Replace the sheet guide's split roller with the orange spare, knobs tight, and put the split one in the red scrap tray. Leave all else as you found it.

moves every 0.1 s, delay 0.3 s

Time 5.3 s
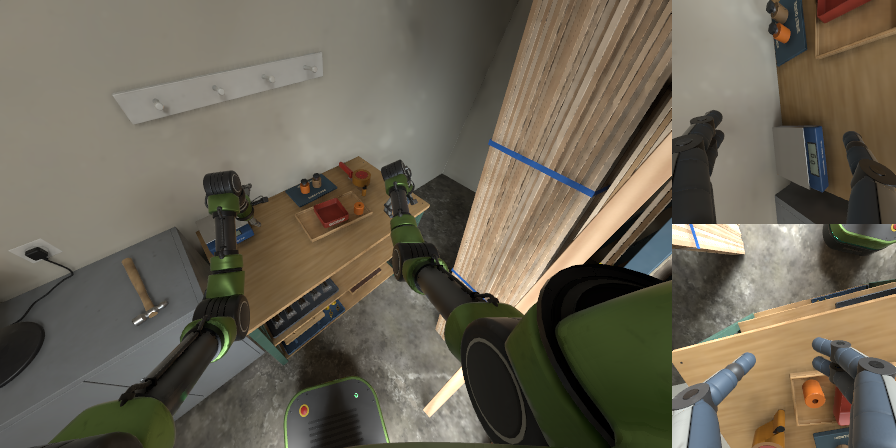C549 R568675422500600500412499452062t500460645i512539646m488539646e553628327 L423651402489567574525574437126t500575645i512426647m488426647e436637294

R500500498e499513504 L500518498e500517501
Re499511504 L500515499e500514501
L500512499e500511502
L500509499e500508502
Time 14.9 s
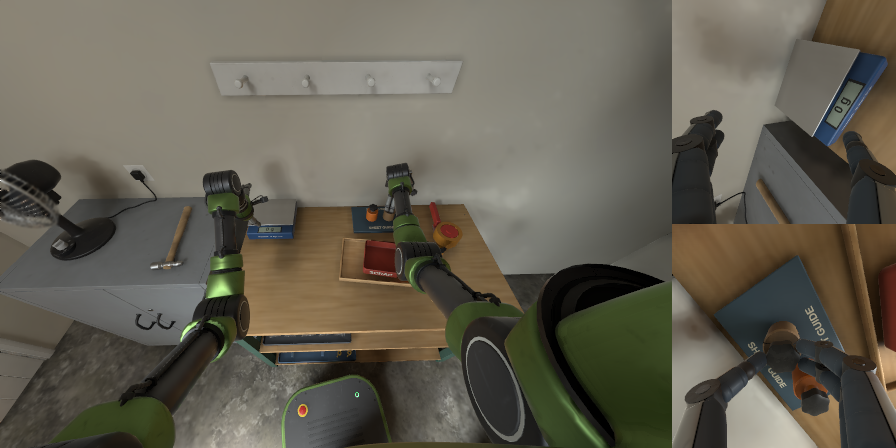C549 R563680430500600500458500409035t500471645i512523646m488524646e554628327 L422650402489567574525574437126t500575645i512426647m488426647e436636294

R490500466m500502500
R507500465t500506500
R523499474
R536500487t500504500
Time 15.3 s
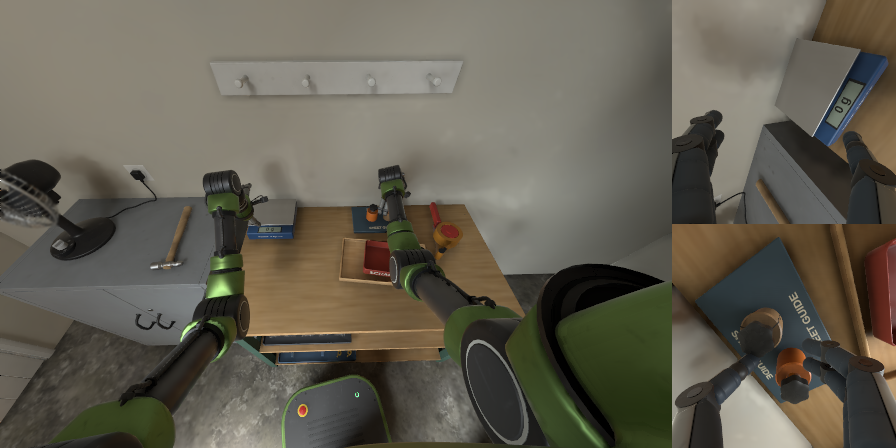C549 R555680424500600501459501409046t500465646i512528646m488528646e551633321 L423651402489567574525573437126t500575645i512426647m488426647e436636293

R534500506
R526501521t500496501
R509501530t500494501
R492500532t500489502
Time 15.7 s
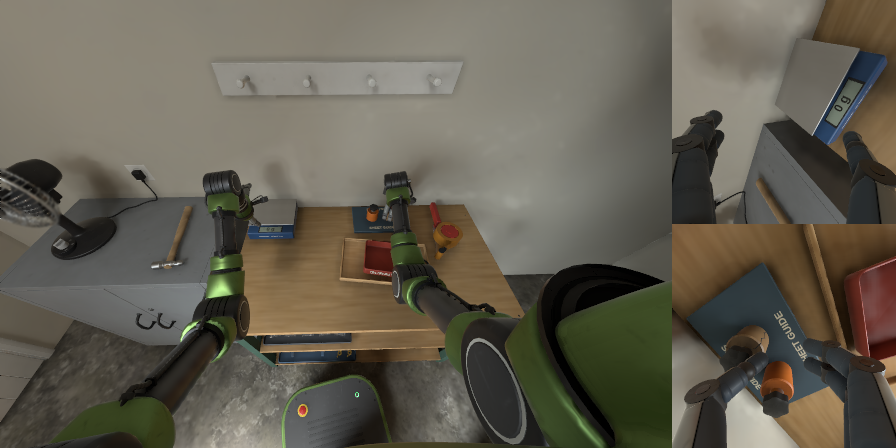C549 R563679420500600501459500409036t500475644i512529646m488529646e554637318 L423650402489567574525574437126t500575645i512426647m488426647e436636295

R476499523t500488502
R464499510t500491501
R466499491
R475498476t500501500
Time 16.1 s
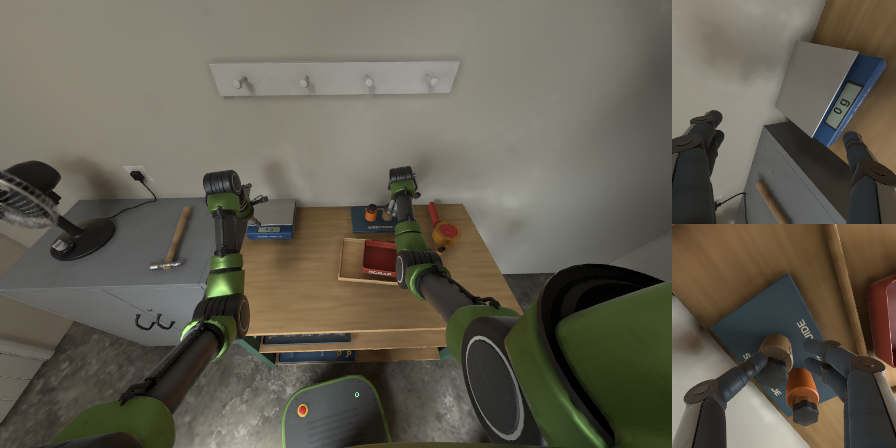C549 R563680429500600500458500409045t500467646i512529646m488529646e553629326 L422650402489567574525574437126t500575645i512426647m488426647e435636294

R492498467t500502500
R508499467t500505500
R524500476t500507499
R536500488t500505499
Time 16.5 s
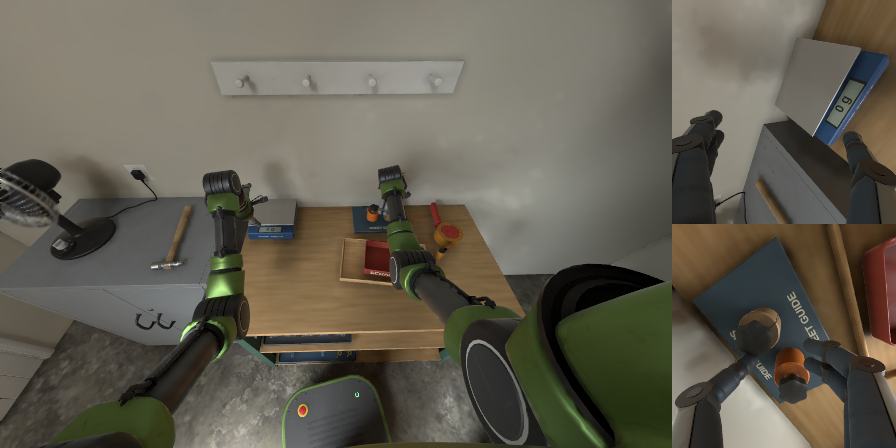C549 R555679424500600501459500409050t500462646i512529646m488529646e551633321 L423650402489567574525574437126t500575645i512426647m488426647e437636293

R535500507
R527500522t500496501
R510500531t500493502
R493500533t500489503
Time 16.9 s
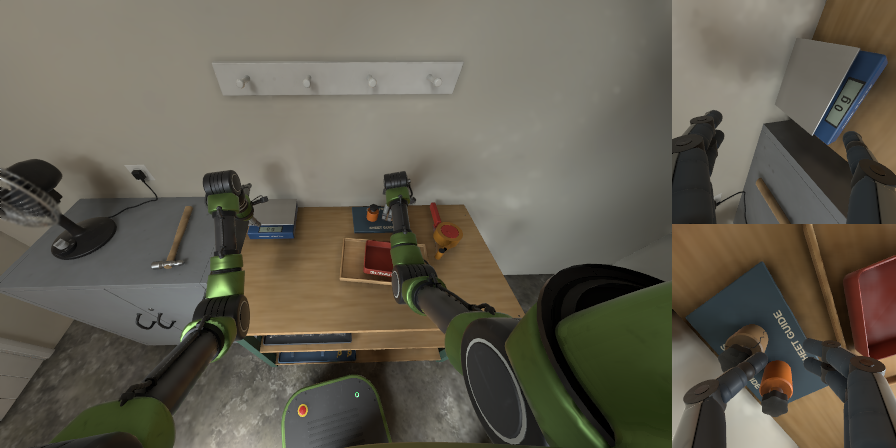C549 R562679420500600500459500409037t500475644i512529646m488529646e554637318 L423650402489567574525574437126t500575645i512426647m488426647e436636295

R476500525t500487503
R464500511t500490501
R466499491t500497500
R476497476
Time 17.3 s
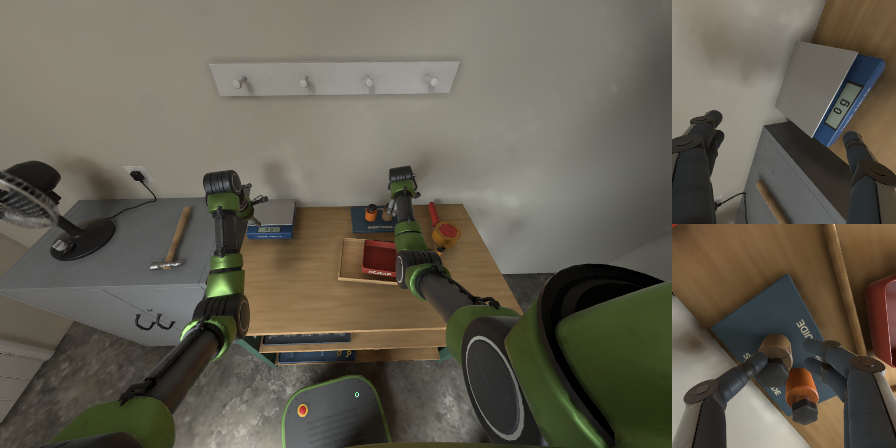C549 R563679429500600500458500409045t500466646i512529646m488529646e553629326 L422650403489567574525574437126t500575645i512426647m488426647e435635294

R493497467t500504499
R509498467t500506499
R524499476t500509499
R536499489t500506499
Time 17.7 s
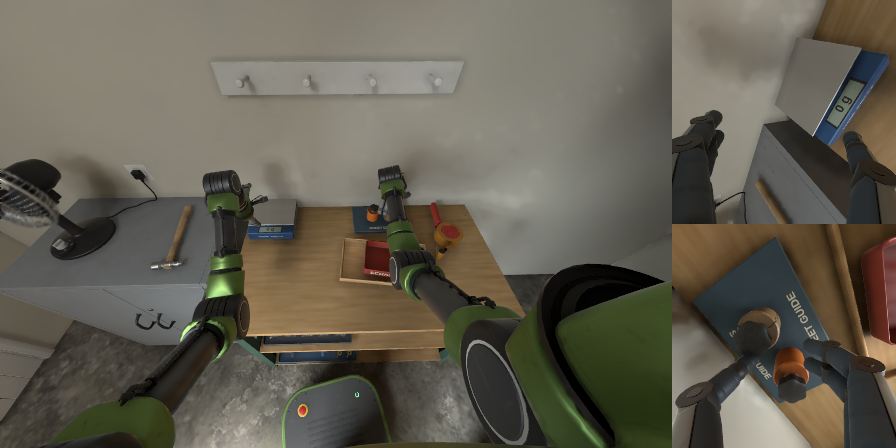C549 R555679424500600501459500409051t500461646i512529646m488529646e551633321 L423650402489567574525574437126t500575645i512426647m488426647e437636293

R534500508t500501500
R527501522t500497501
R510500531t500494502
R493500533t500489503
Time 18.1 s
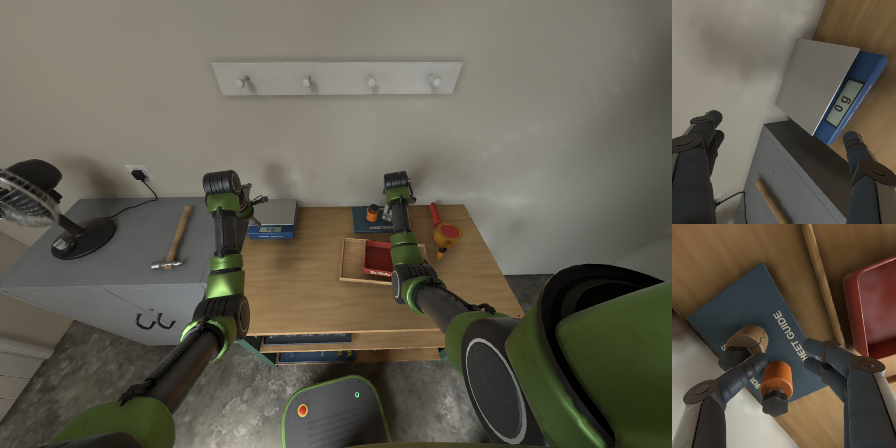C549 R563679420500600500459500409037t500475644i512529646m488529646e554637318 L423650402489567574525574437126t500575645i512426647m488426647e436636295

R476499525t500488503
R464499512t500491501
R466499492t500497500
R475497476t500501500
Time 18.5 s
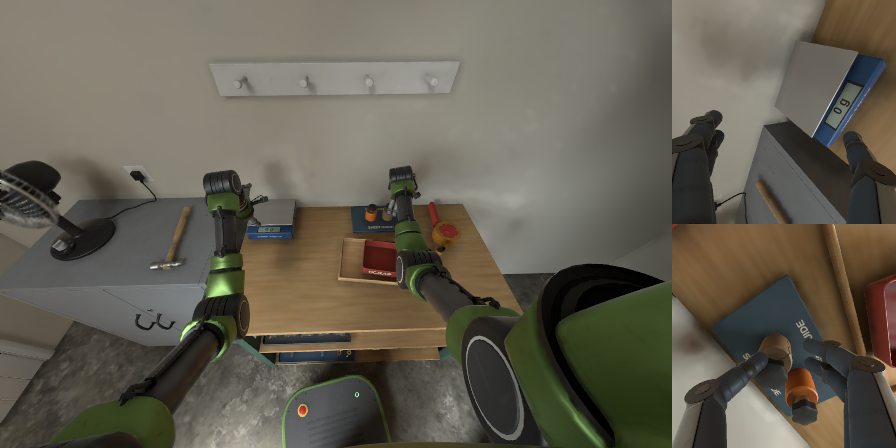C549 R563679429500600500458500409045t500467646i512529646m488529646e553629326 L422650403489567574525574437126t500575645i512426647m488426647e435635294

R492497467t500502500
R508498467t500505499
R524499477t500506499
R536500489t500505499
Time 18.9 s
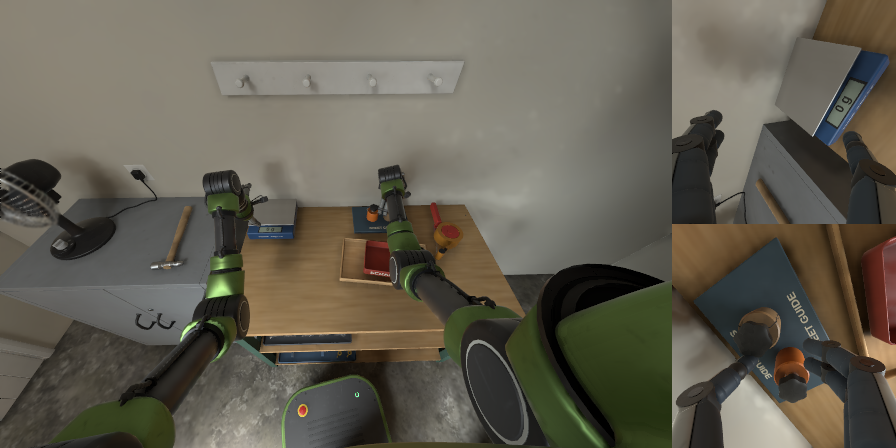C549 R555679424500600500458500409049t500462647i512529646m488529646e551633321 L423650402489567574525574437126t500575645i512426647m488426647e437636293

R535500508
R527501522
R510500531t500493501
R495500533t500489502
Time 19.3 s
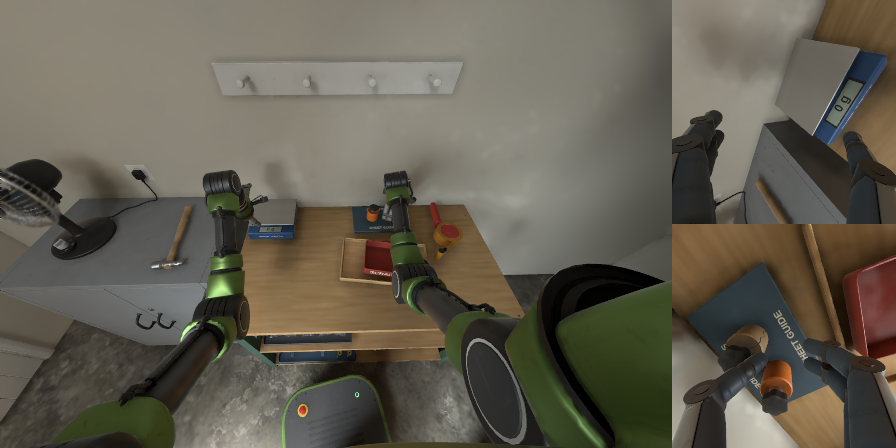C549 R562679420500600500459500409037t500475644i512529646m488529646e554637318 L423650402489567574525574437126t500575645i512426647m488426647e436636295

R488499526t500488502
R486499515t500491502
hold
Rt500501500
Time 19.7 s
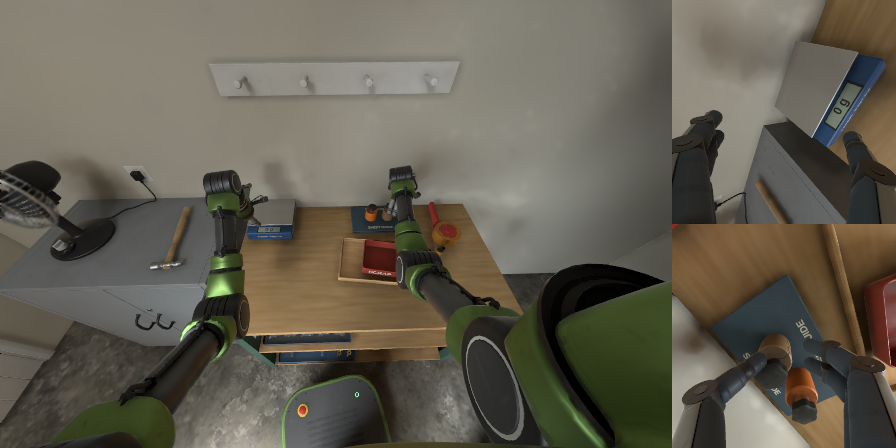C549 R564679428500600500458500409045t500467645i512529646m488529646e554629326 L422650403489567574525574437126t500575645i512426647m488426647e435635294

Rt500505499
hold
Rt500505499
R498499500t500505500
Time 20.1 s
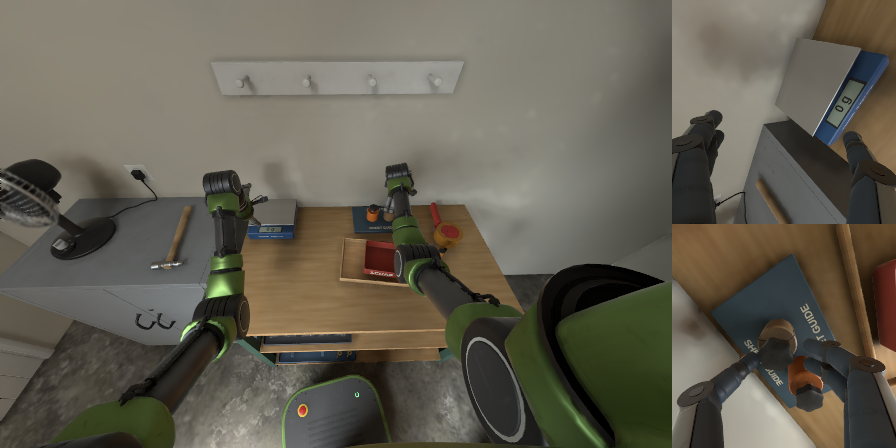C549 R563679429500600500458500409046t500465646i512529646m488529646e554628326 L423650402489567574525574437126t500575645i512426647m488426647e436636294

R487499500t500505500
R475498497
R470498486t500505499
R474498473t500506499
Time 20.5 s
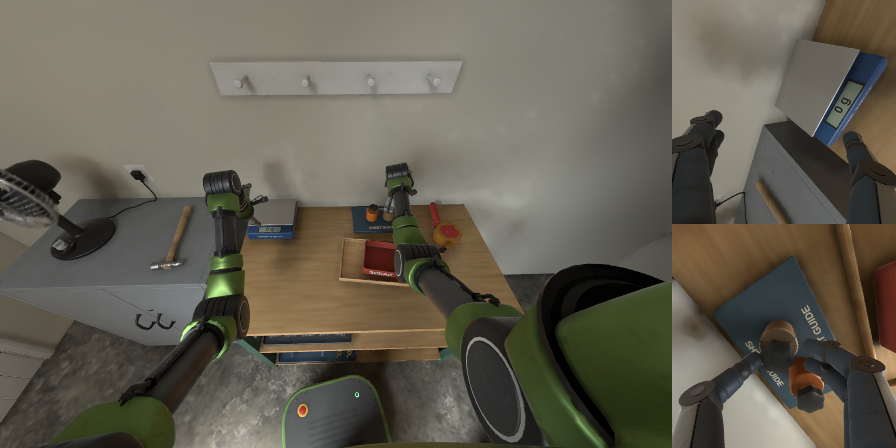C549 R562679430500600500458500409044t500468646i512529646m488529646e554628326 L422650402489567574525574437126t500575645i512426647m488426647e436636294

R490499463
R508499461t500507499
R526499472
R536499488t500501500
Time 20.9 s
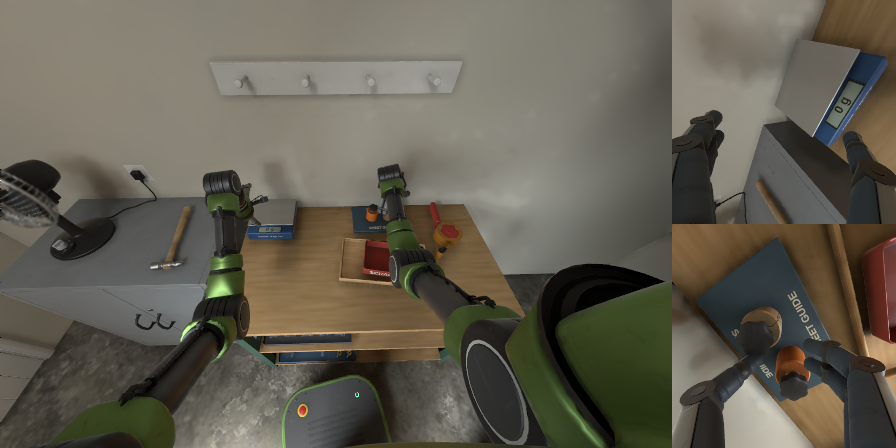C549 R555679424500600500458500409042t500470645i512529646m488529646e551633321 L423650402489567574525574437126t500575645i512426647m488426647e436636293

R534500509t500497500
R525500525
R508499534
R493498535t500496501
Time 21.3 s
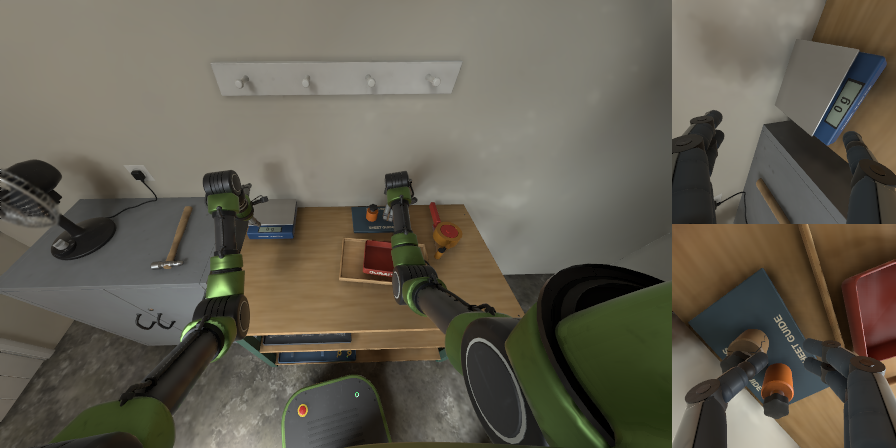C549 R563679419500600500458500409038t500474645i512529646m488529646e554637318 L422650402489567574525574437126t500575645i512426647m488426647e436636294

R488498525t500497501
R490498514501503500500t500498501
R496498505500521500500t500499500
R499498501500542500500t500501500
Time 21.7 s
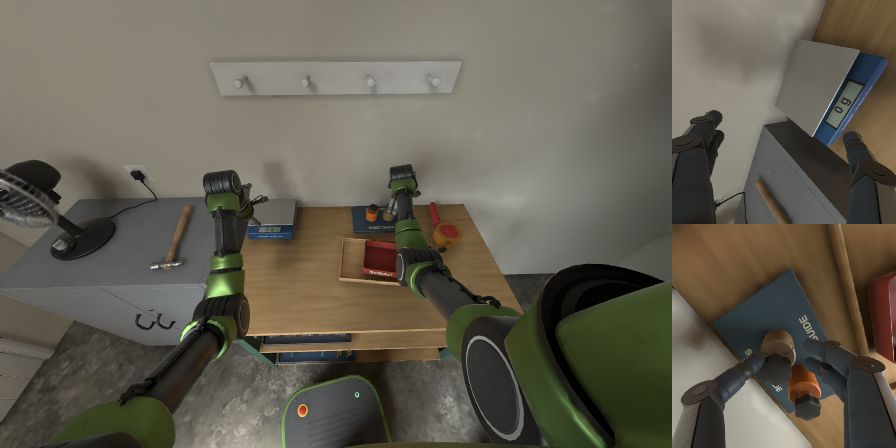C549 R565679429500600500458500409042t500469645i512529646m488529646e555628326 L422650402489567574525574437126t500575645i512426647m488426647e436636294

R500498500500558500500
R500498500501563499500
R500497500501547498500
R500497499501528498500
